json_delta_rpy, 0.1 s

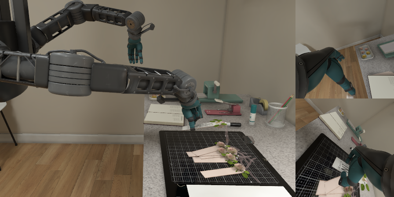R 713 -207 85, 29 -12 -95, 40 92 0, 18, tips 17 23 107, 17 69 108, 6 44 69, -10 41 61. L 576 299 259, 13 -10 -99, 12 -99 12, 96, tips 15 12 123, 21 -106 124, 4 -106 125, -13 -107 122. Camera 379 -1050 458, 17 94 -28, 98 -18 2

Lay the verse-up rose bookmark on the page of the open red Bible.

{"right": {"position": {"x": 0.1, "y": 0.5, "z": 0.0}, "grip": 0.16}, "left": {"position": {"x": -0.2, "y": 0.4, "z": 0.0}}}
